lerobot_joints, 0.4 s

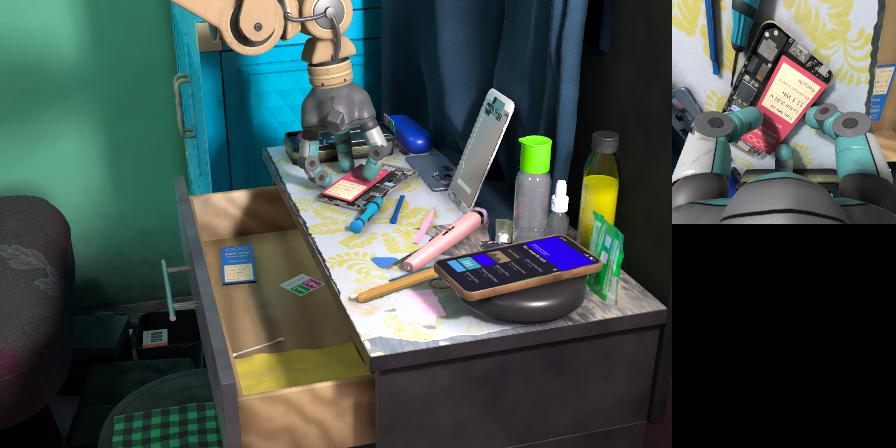R joints -59 70 125 -7 84 -131, 433 621 775, 15 3 -99, -97 -17 -16, 52, tips 0 -36 119, 32 18 120, -31 18 120. Torso joints 62. Camera 1159 -273 1224, -58 70 -42, 77 63 -3
{"j1.pos": -59.0, "j2.pos": 69.8, "j3.pos": 125.0, "j4.pos": -6.7, "j5.pos": 83.9, "j6.pos": -130.6, "grip.pos": 39, "thumb_x.pos": 0.0, "thumb_y.pos": -36.0, "thumb_z.pos": 119.3, "index_x.pos": 31.6, "index_y.pos": 18.3, "index_z.pos": 119.6, "middle_x.pos": -31.3, "middle_y.pos": 18.1, "middle_z.pos": 119.5, "t1.pos": 62.1}

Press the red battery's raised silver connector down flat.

{"j1.pos": -58.8, "j2.pos": 70.5, "j3.pos": 124.0, "j4.pos": -6.9, "j5.pos": 84.3, "j6.pos": -128.4, "grip.pos": 39, "thumb_x.pos": 0.0, "thumb_y.pos": -36.0, "thumb_z.pos": 119.3, "index_x.pos": 31.9, "index_y.pos": 17.9, "index_z.pos": 119.7, "middle_x.pos": -31.1, "middle_y.pos": 18.1, "middle_z.pos": 119.7, "t1.pos": 62.1}
